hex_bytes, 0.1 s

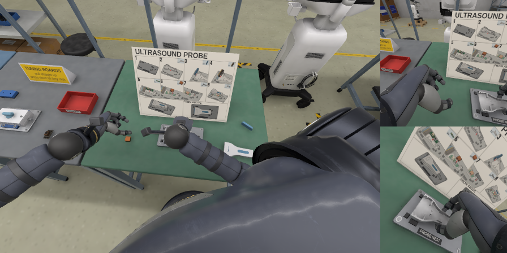R -46 622 307, -1 100 0, 10 0 99, 18, tips 15 24 124, 15 69 125, 7 45 63, -10 42 56, -22 41 51. L -243 540 298, 54 82 21, 37 0 -93, 24, tips 15 -20 125, 15 -74 125, 6 -43 74, -10 -40 66, -22 -39 60. Base. Head -28 61. Camera 665, 0 88 48, 100 0 0

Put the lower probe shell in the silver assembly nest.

7FB7FD81D800800800F89800800800800800800800800800800800800800800800800800800800800800C07800800800800800800800800800800800800800800800800800800800800
